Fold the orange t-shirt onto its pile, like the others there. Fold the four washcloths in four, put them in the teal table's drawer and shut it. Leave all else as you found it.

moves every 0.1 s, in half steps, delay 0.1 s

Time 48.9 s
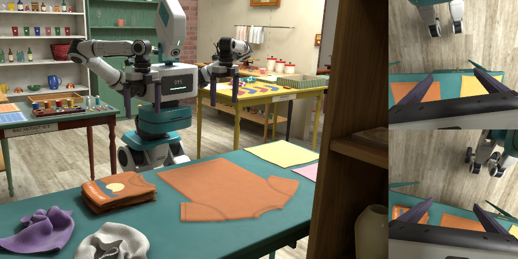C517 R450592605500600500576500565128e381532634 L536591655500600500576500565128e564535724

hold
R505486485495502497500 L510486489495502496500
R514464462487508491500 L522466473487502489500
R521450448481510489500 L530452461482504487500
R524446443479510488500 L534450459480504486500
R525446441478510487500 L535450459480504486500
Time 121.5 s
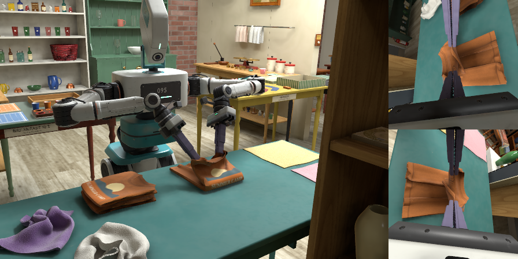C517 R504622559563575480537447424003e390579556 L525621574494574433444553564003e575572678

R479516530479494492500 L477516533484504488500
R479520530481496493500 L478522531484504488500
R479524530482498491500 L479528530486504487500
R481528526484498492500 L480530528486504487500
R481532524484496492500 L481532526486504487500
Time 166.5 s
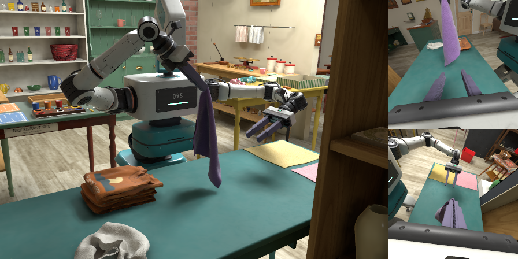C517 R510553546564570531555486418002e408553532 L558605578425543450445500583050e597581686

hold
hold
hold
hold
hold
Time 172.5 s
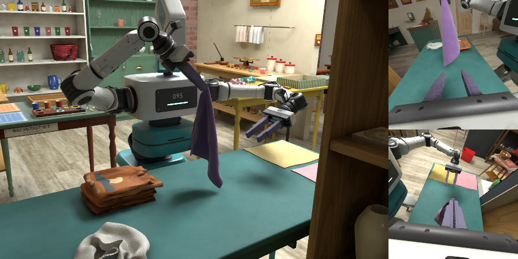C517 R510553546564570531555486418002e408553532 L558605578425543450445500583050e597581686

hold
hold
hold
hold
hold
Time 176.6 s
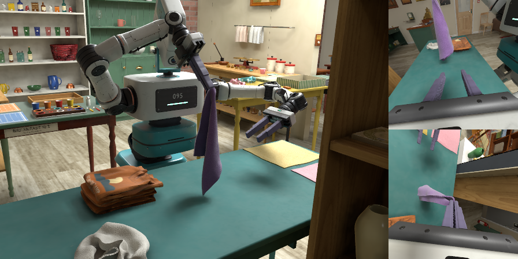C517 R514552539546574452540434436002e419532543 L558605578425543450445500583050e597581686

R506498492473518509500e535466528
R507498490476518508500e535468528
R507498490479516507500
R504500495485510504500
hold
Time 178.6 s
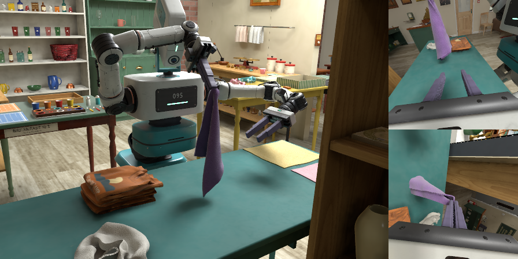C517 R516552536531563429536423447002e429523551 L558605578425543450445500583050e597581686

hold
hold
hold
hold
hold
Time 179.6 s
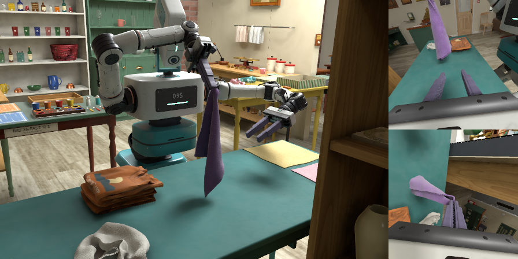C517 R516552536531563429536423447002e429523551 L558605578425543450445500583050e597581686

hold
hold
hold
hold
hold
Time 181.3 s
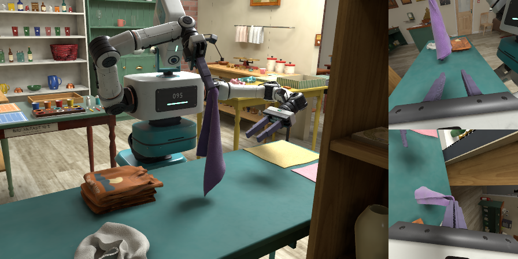C517 R515552537533571438505433426002e427525548 L558605578425543450445500583050e597581686

R496500503519518478500
R496500503520518477500
R497500501520520477500
R497500501520520477500
R499500502519518478500
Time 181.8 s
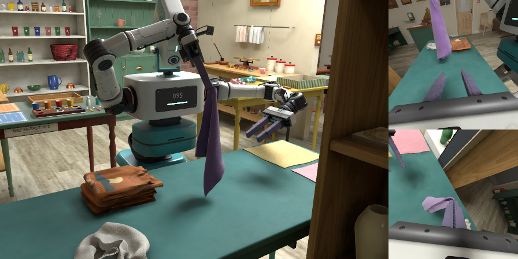C517 R514552537538575445478450416002e424528546 L558605578425543450445500583050e597581686

R499500502519518478500
R499500502520518477500
R498500504520518477500
R496498503520520477500e479506497
R499498502519520478500
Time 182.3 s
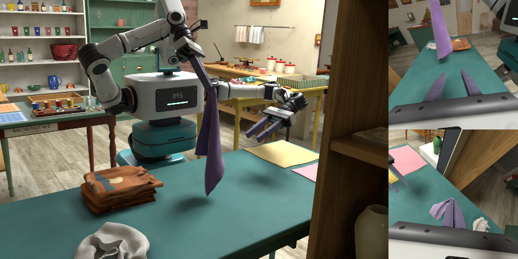C517 R513552538545576453455473415002e419531543 L558605578425543450445500583050e597581686

R499498502519518478500
R499500502519518478500
R497500501522522482500
R497500501522524486500
R497500501521524488500
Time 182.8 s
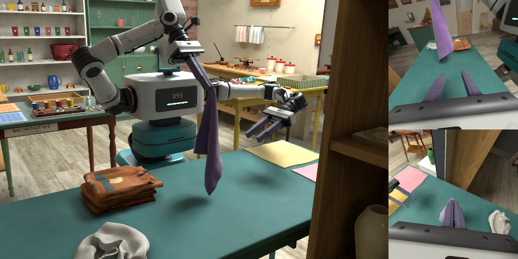C517 R513552538551575458437500422002e415533542 L557605578425543450445500583050e597581686

R497500501521524488500
R496500500524526487500
R496500500524526487500
R496500503521526488500
R496500503521524488500
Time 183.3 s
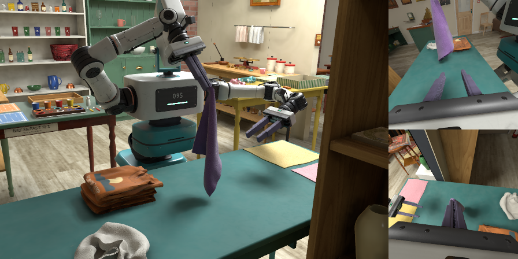C517 R512552539550578463422523441002e415533542 L558605578425543450445500583050e597581686

R497500501523524489500
R497502501524524487500
R499502502521526488500
R499500502521526488500e492498503
R499498502523524489500
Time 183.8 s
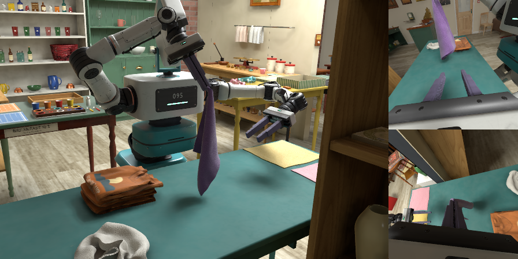C517 R511552539551580468415541468002e414534542 L558605578425543450445500583050e597581686

R496498503524524487500
R496500503522524486500
R499500502521524488500
R499500502523524489500
R499500502523526489500
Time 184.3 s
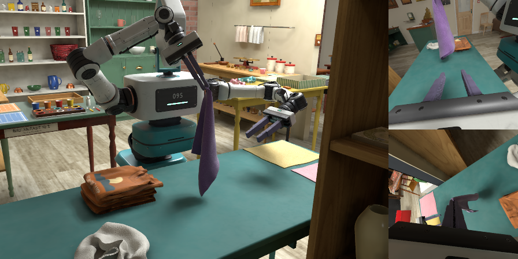C517 R511552540553581473416554498002e412534542 L557605578425543450445500583050e597581686

R497498501522526486500
R499498502522524486500
R499500502523524489500
R500500500520524490500
R500500500512514493500
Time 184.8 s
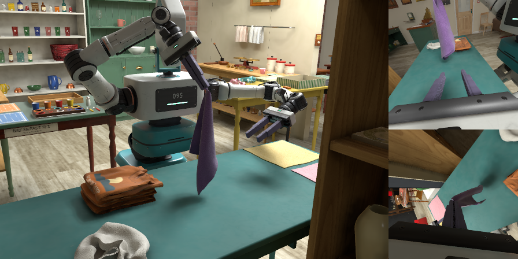C517 R510552540556580478425560529002e409535541 L558605578425543450445500583050e597581686

hold
hold
hold
hold
hold
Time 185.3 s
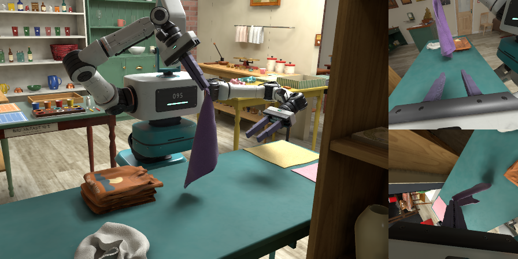C517 R510552540557580479429560537002e408536541 L558605578425543450445500583050e597581686

hold
hold
hold
hold
hold
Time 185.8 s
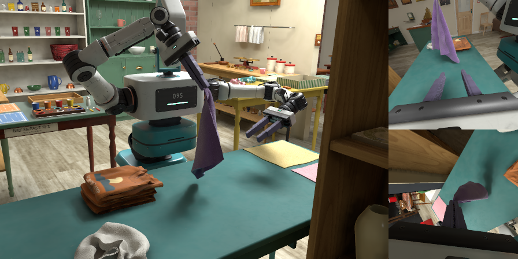C517 R510552540557580479429560537002e408536541 L558605578425543450445500583050e597581686

hold
hold
hold
hold
hold
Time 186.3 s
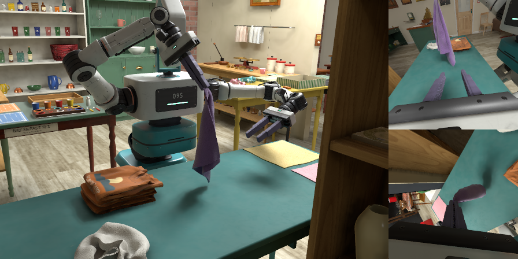C517 R510552540557580479429560537002e408536541 L558605578425543450445500583050e597581686

hold
hold
hold
hold
hold
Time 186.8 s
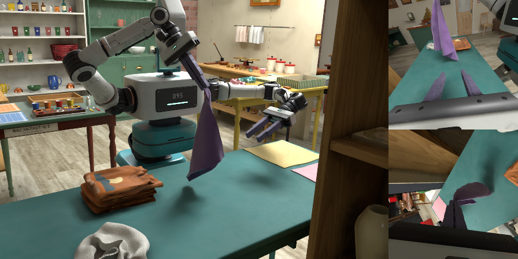C517 R510552540557580479429560537002e408536541 L558605578425543450445500583050e597581686

hold
hold
hold
hold
hold
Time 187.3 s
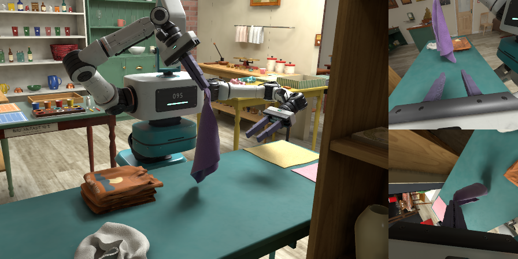C517 R510552540557580479429560537002e408536541 L558605578425543450445500583050e597581686

hold
hold
hold
hold
hold
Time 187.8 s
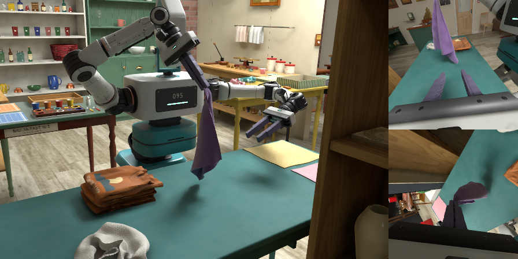C517 R510552540557580479429560537002e408536541 L558605578425543450445500583050e597581686

hold
hold
hold
hold
hold
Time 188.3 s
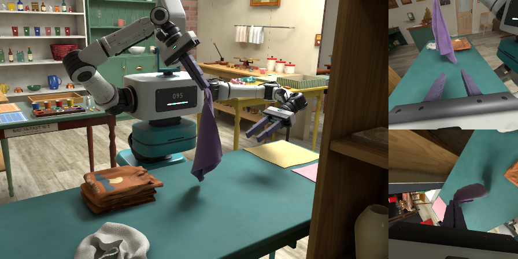C517 R510552540557580479429560537002e408536541 L558605578425543450445500583050e597581686

hold
hold
hold
hold
hold
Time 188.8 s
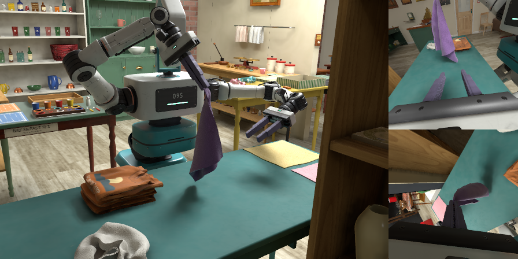C517 R510552540557580479429560537002e408536541 L558605578425543450445500583050e597581686

hold
hold
hold
hold
hold
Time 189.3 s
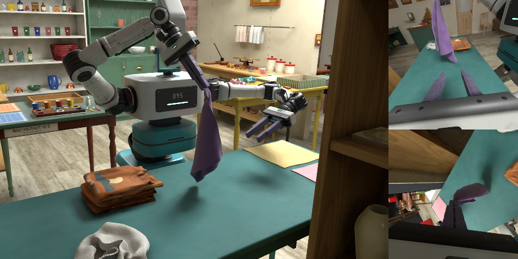C517 R510552540557580479429560537002e408536541 L558605578425543450445500583050e597581686

hold
hold
hold
hold
hold
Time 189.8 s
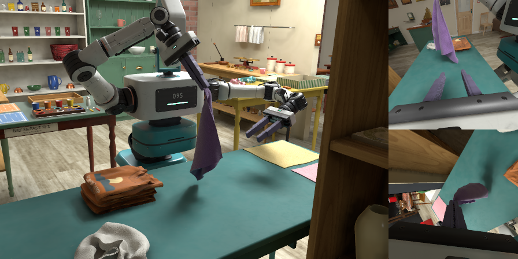C517 R510552540557580479429560537002e408536541 L558605578425543450445500583050e597581686

hold
hold
hold
hold
hold
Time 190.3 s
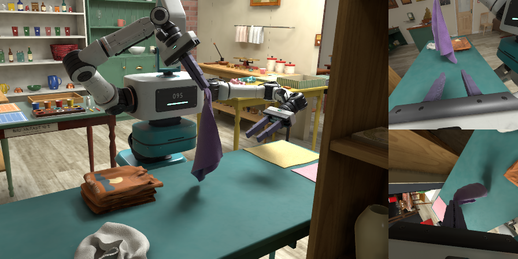C517 R510552540557580479429560537002e408536541 L558605578425543450445500583050e597581686

hold
hold
hold
hold
hold
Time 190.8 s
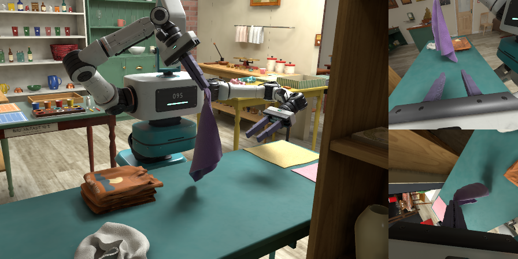C517 R510552540557580479429560537002e408536541 L558605578425543450445500583050e597581686

hold
hold
hold
hold
hold
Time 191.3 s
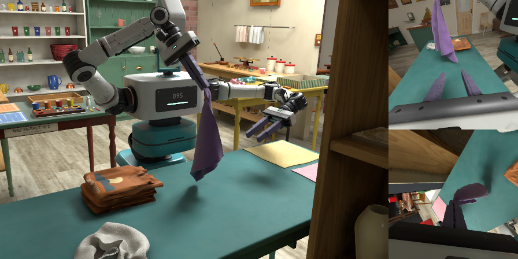C517 R510552540557580479429560537002e408536541 L558605578425543450445500583050e597581686

hold
hold
hold
hold
hold
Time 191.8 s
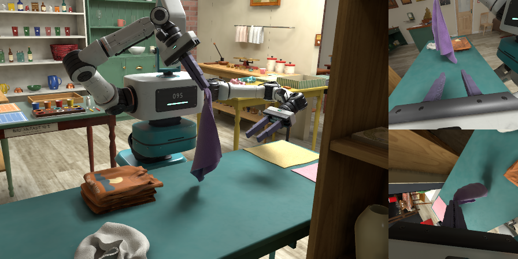C517 R510552540557580479429560537002e408536541 L558605578425543450445500583050e597581686

hold
hold
hold
hold
hold
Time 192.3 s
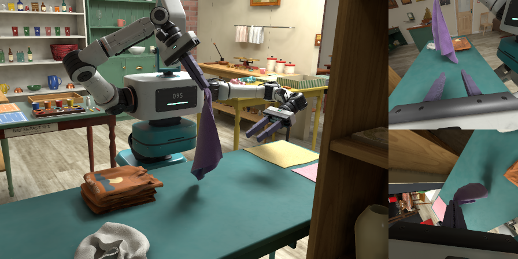C517 R510552540557580479429560537002e408536541 L558605578425543450445500583050e597581686

hold
hold
hold
hold
hold
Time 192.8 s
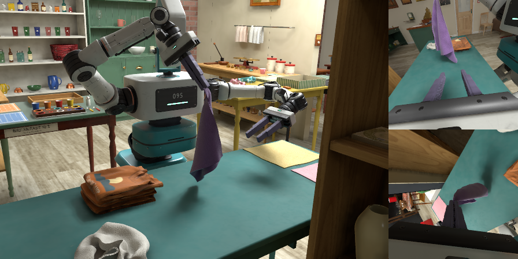C517 R510552540557580479429560537002e408536541 L558605578425543450445500583050e597581686

hold
hold
hold
hold
hold
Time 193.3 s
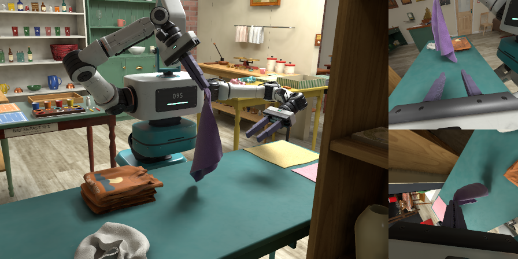C517 R510552540557580479429560537002e408536541 L558605578425543450445500583050e597581686

hold
hold
hold
hold
hold
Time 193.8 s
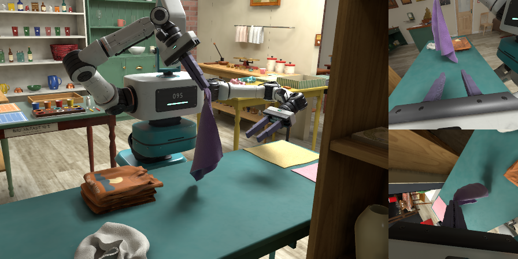C517 R510552540557580479429560537002e408536541 L558605578425543450445500583050e597581686

hold
hold
hold
hold
hold
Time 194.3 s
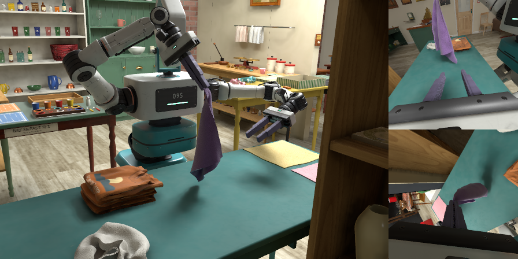C517 R510552540557580479429560537002e408536541 L558605578425543450445500583050e597581686

L493502465493502510476
L486504429488504521500e505522431
L481508415485504526500e501532420
R500500500 L479504421486502524500e496538422
L472500426486502524500e490542430
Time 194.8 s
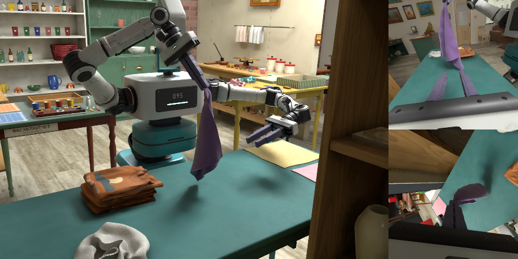C517 R510552540557580479429560537002e408536541 L555607563418527449447500585029e597585674

L465500431486502524500e486540433
L457500437488502521500
L452498443490502515500
L449498446492500512500
L445500444493500510500
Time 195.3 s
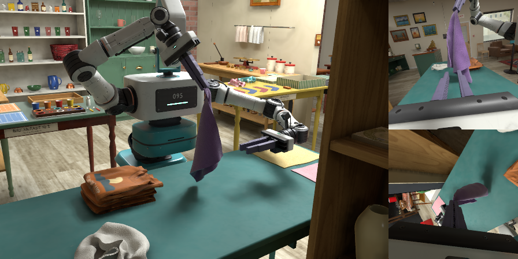C517 R510552540557580479429560537002e409536541 L544606546413505450450500587026e594595655

L442500445493500510500
L445498449495500511500
L464498469
L487500489
hold
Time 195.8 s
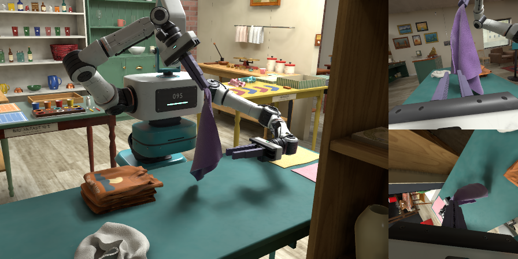C517 R510552540557580479429560537002e409536541 L532606534413497451451500587026e587602642

hold
hold
hold
hold
hold
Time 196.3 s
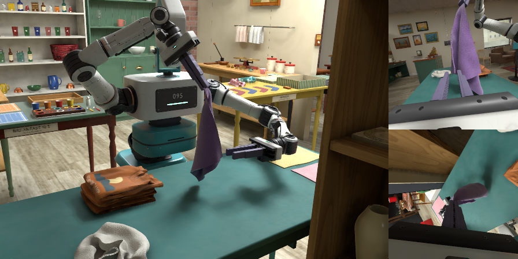C517 R510552540557580479429560537002e409536541 L532606534413497450450500587026e587602642

hold
hold
hold
hold
hold
hold
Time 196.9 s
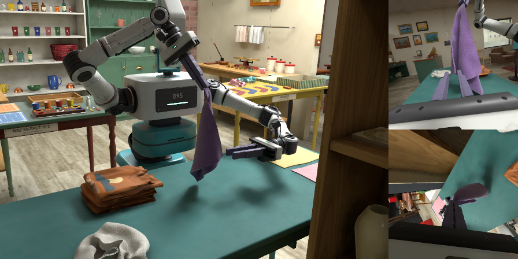C517 R510552540557580479429560537002e409536541 L532606534413497450450500587026e587602642

hold
hold
hold
L482500491
L467500482e491498482
L461500479e489498477
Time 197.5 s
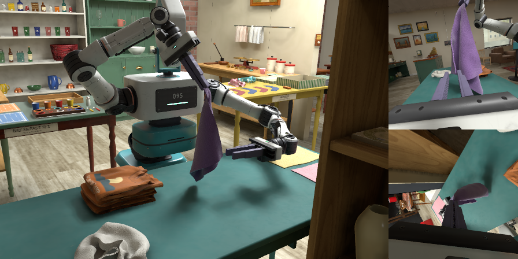C517 R510552540557580479429560537002e409536541 L531606533413497450450500587026e587602642

L467500482e489500481
L474500485e490504484
L481500489e493502488
L488500492e496500494
Le499498497
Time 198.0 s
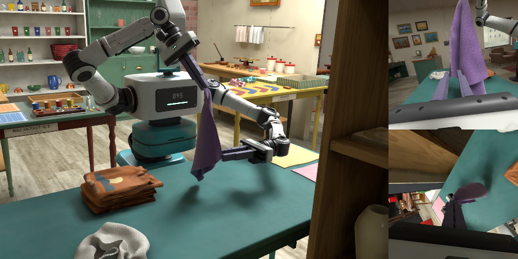C517 R510552540557580479429560537002e408536541 L522606528413497451451500587026e584602637

hold
hold
hold
hold
hold
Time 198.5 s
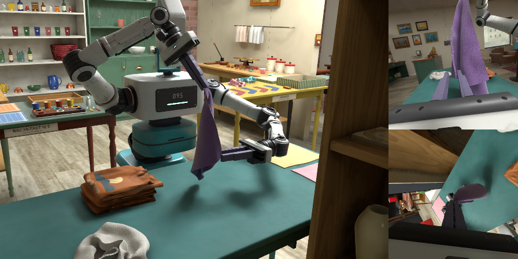C517 R510552540557580479429560537002e408536541 L522606528413497450450500587026e584602636

hold
hold
hold
hold
hold
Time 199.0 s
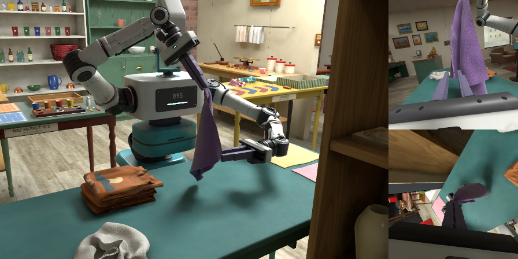C517 R510552540557580479429560537002e408536541 L522606528413497450450500587026e584602636

hold
L499500502500500500493
hold
hold
hold
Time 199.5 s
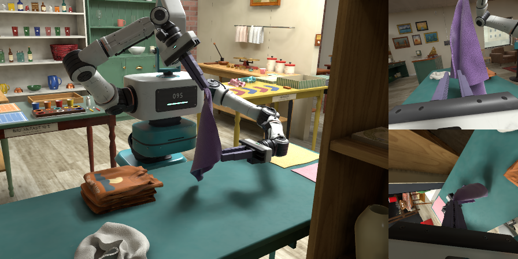C517 R510552540557580479429560537002e408536541 L522606528413497450450500587026e584602637

hold
L500500500500500500493
hold
L500500500500500500495
hold
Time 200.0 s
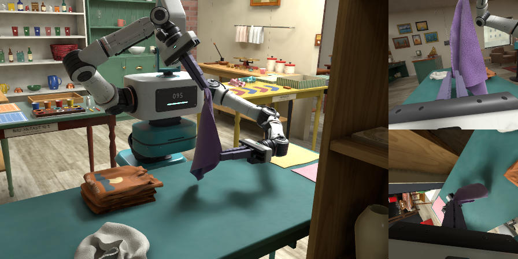C517 R510552540557580479429560537002e408536541 L522606528413497450450500587012e584602637

L500500500500500500497
hold
hold
hold
hold
